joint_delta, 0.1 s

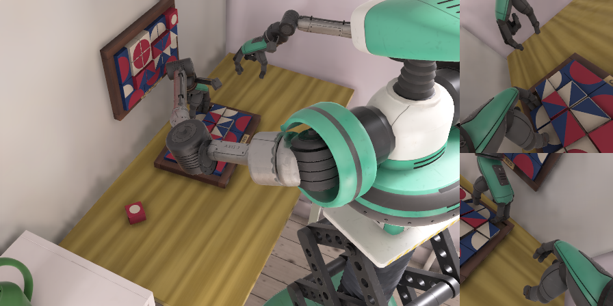R joints 79 24 -78 66 71 -51 5, 650 -51 92, 0 0 -100, 81 59 0, 57, tips 15 11 125, 24 83 126, 6 83 125, -10 40 66, -21 39 60. L joints 71 33 -68 64 80 -64 -30, 610 170 43, -10 16 -98, -58 79 19, 56, tips 15 -11 125, 24 -82 125, 6 -82 126, -10 -40 65, -21 -39 58. Torso joints 265. Base. Camera -404 698 1045, 59 -38 -72, -53 -85 1

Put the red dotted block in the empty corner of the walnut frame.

R500500500500500500500499t500500500m500499500r500500499l499500500 L498505502504502498499501t500500500i500500500m500500500r500500501l500500501 B500500500
